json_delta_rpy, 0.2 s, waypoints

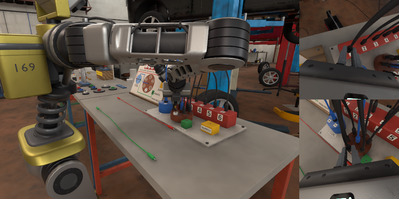R 465 -152 121, 52 45 -73, 67 -74 2, 14. L 657 1 138, 53 -43 -73, -64 -77 -2, 14. Base. Camera -126 -638 355, 64 72 -28, 75 -67 -1

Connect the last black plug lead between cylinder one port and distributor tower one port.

{"right": {"position": {"x": 8.8, "y": 3.8, "z": -4.3}, "rotation": {"roll": 1.8, "pitch": -1.0, "yaw": -0.5}, "grip": 0.00}, "left": {"position": {"x": 9.8, "y": -14.2, "z": -5.3}, "rotation": {"roll": -1.7, "pitch": -1.1, "yaw": 1.0}, "grip": 0.00}}
